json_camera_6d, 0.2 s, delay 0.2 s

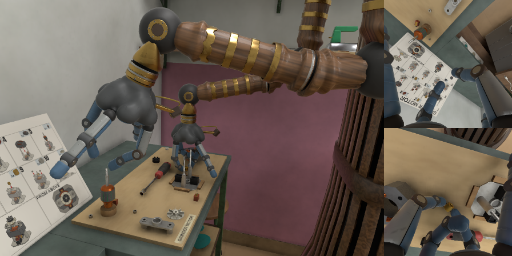R -21 150 1085, -4 96 27, -74 15 -66, 23, tips 0 -20 178, 146 0 157, 0 23 178, 26 0 114. L -186 61 583, -46 85 27, 85 50 -14, 28, tips 0 24 179, 146 0 158, 0 -24 179, -146 0 158. Base. Camera 471, 4 -96 -27
{"right": {"position": [-0.021, 0.150, 1.085], "rotation": [0.672, 0.225, -0.706, -0.740, 0.153, -0.655], "gripper": 0.023, "thumb": [0.000, -0.020, 0.178], "index": [0.146, 0.000, 0.157], "middle": [0.000, 0.023, 0.178], "ring": [0.026, 0.000, 0.114]}, "left": {"position": [-0.186, 0.061, 0.583], "rotation": [0.253, -0.162, 0.954, 0.853, 0.502, -0.141], "gripper": 0.028, "thumb": [0.000, 0.024, 0.179], "index": [0.146, 0.000, 0.158], "middle": [0.000, -0.024, 0.179], "ring": [-0.146, 0.000, 0.158]}, "base": [0.000, 0.000, 0.000]}

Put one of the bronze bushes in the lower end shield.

{"right": {"position": [-0.022, 0.150, 1.085], "rotation": [0.672, 0.225, -0.706, -0.740, 0.153, -0.655], "gripper": 0.022, "thumb": [0.000, -0.019, 0.176], "index": [0.146, 0.000, 0.158], "middle": [0.000, 0.023, 0.178], "ring": [0.026, 0.000, 0.114]}, "left": {"position": [-0.186, 0.061, 0.583], "rotation": [0.253, -0.162, 0.954, 0.853, 0.502, -0.141], "gripper": 0.028, "thumb": [0.000, 0.024, 0.179], "index": [0.146, 0.000, 0.158], "middle": [0.000, -0.023, 0.179], "ring": [-0.146, 0.000, 0.158]}, "base": [0.000, 0.000, 0.000]}
